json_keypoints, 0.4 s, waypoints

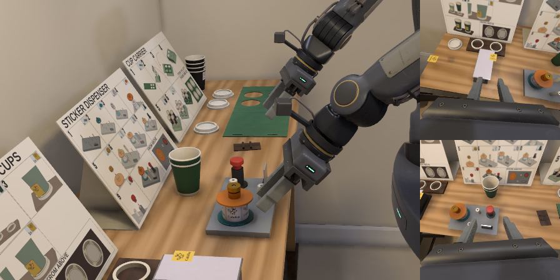R 456 -106 1013, 63 12 -77, 18 -98 0, 59. L 434 291 997, 67 6 -74, 9 -100 0, 34. Base. Camera 349 1086 1444, 19 -90 -39, -98 -18 -7
{"right": {"points": [380.0, -119.7, 1105.0, 448.9, -66.8, 1013.3, 463.0, -144.6, 1013.1]}, "left": {"points": [353.5, 284.0, 1086.3, 436.0, 264.4, 997.2, 431.3, 317.9, 997.2]}, "base": [0.0, 0.0, 0.000]}

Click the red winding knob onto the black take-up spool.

{"right": {"points": [377.1, -120.6, 1110.7, 445.8, -67.8, 1018.7, 459.9, -145.7, 1018.5]}, "left": {"points": [353.7, 284.2, 1086.2, 436.1, 264.6, 997.1, 431.4, 318.1, 997.2]}}
